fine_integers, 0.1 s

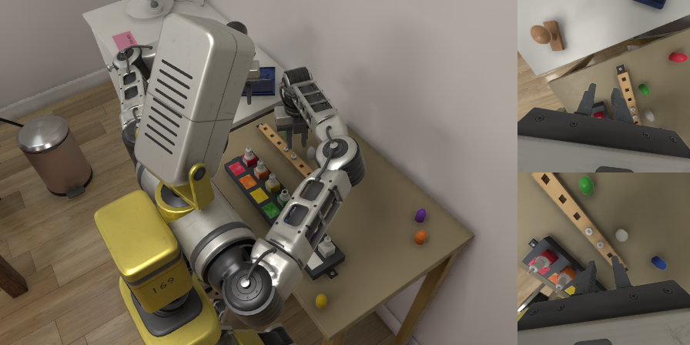R 421 153 94, -1 -1 -100, 89 -45 0, 29. L 379 361 130, 0 0 -100, 82 -57 0, 29. Base. Camera -85 -517 962, 32 56 -76, 83 -55 -6
42125,15313,9402,26731,16482,-129,2874,37865,36074,13024,-27786,-14589,-39,2874,0,0,0

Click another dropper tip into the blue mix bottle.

42420,16775,6402,26727,16491,23,2924,37870,36021,13041,-27790,-14592,-39,2874,-1,0,3
